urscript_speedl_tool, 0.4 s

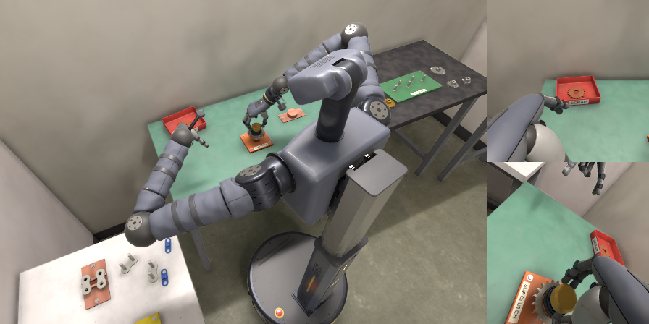R 32 931 960, 1 100 0, -99 1 -16, 44, tips 15 17 124, 24 76 125, 6 76 125, -10 40 66, -22 40 59. L -214 850 819, 37 85 38, 72 0 -69, 96, tips 15 12 123, 24 -106 124, 6 -106 126, -10 -40 66, -21 -39 59. Base. Camera 1031, -2 78 63, 100 3 0

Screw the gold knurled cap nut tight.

speedl(in_tool([-0.002, 0.001, 0.000, -0.01, -0.01, -1.00]), a=5) # right
rq_move(137) # right
set_thumb([0.000, 0.000, 0.000]) # right
set_index([0.000, 0.000, 0.000]) # right
set_middle([0.000, 0.000, 0.000]) # right
set_ring([0.000, 0.000, 0.000]) # right
set_little([-0.001, -0.001, 0.003]) # right
speedl(in_tool([0.000, 0.000, 0.000, 0.00, 0.00, 0.00]), a=5) # left
rq_move(0) # left
set_thumb([0.000, 0.000, 0.000]) # left
set_index([0.000, 0.000, 0.000]) # left
set_middle([0.000, 0.000, 0.000]) # left
set_ring([0.000, 0.000, 0.000]) # left
set_little([0.000, 0.000, 0.000]) # left
set_base([0.000, 0.000, 0.000])
